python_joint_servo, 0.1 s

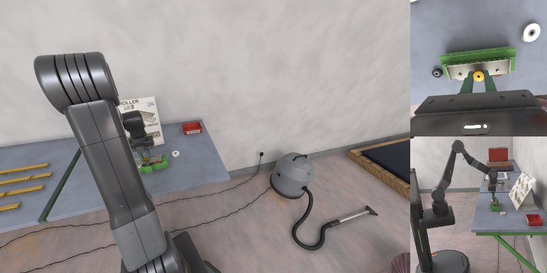R joints 3 35 89 0 56 -165, 534 -93 943, 0 0 -100, -32 -95 0, 23. Torso joints 447. Base. Camera -95 -47 1503, 67 -43 -60, -54 -84 0
arm.servo_j([0.061, 0.610, 1.548, 0.003, 0.981, -2.877])
arm.gripper.move(0.023)
torso.move(0.447)
base.move(0.000, 0.000, 0.000)

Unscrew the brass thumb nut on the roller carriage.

arm.servo_j([0.062, 0.612, 1.550, 0.003, 0.979, -2.902])
arm.gripper.move(0.000)
